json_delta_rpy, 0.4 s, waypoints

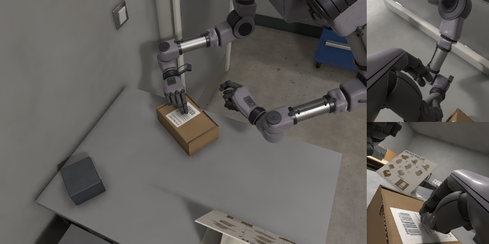R 349 4 94, -6 65 -75, 13 76 64, 0, tips 15 44 123, 21 52 126, 5 49 125, -11 41 62, -27 38 57. L 202 48 167, 51 -68 -53, -2 61 -79, 48, tips 15 -16 124, 23 -78 125, 5 -78 125, -11 -40 66, -27 -37 59. Base. Camera 508 776 1012, -12 -61 -78, -97 25 -5

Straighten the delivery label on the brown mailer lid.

{"right": {"position": {"x": -0.2, "y": -0.1, "z": -10.5}, "rotation": {"roll": 0.1, "pitch": 0.0, "yaw": 0.3}, "thumb": {"thumb_x": 1.5, "thumb_y": 3.5, "thumb_z": -1.5}, "index": {"index_x": -0.9, "index_y": -8.3, "index_z": -2.9}, "middle": {"middle_x": 0.0, "middle_y": -5.2, "middle_z": -2.3}, "ring": {"ring_x": 0.0, "ring_y": 0.0, "ring_z": -1.0}, "little": {"little_x": 0.0, "little_y": 0.0, "little_z": -0.9}}, "left": {"position": {"x": -23.8, "y": 24.4, "z": 17.5}, "rotation": {"roll": -0.1, "pitch": -0.1, "yaw": 0.0}, "grip": 0.52, "thumb": {"thumb_x": 0.0, "thumb_y": 1.6, "thumb_z": 0.0}, "index": {"index_x": 0.2, "index_y": -1.2, "index_z": 0.0}, "middle": {"middle_x": 0.0, "middle_y": -1.1, "middle_z": 0.0}, "ring": {"ring_x": -0.3, "ring_y": -0.2, "ring_z": -0.8}, "little": {"little_x": -0.4, "little_y": -0.6, "little_z": 0.2}}}
